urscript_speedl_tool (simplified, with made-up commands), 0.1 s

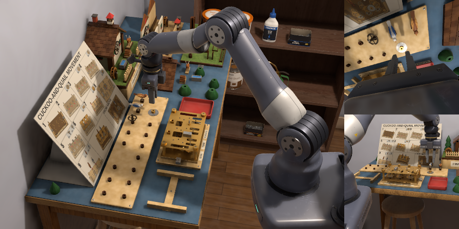R -63 1077 1338, 1 100 0, 22 0 98, 23. Camera 1160, 0 65 76, 100 0 0

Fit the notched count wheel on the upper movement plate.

speedl(in_tool([0.005, 0.001, 0.078, 0.00, 0.00, 0.00]), a=5)
rq_move(201)
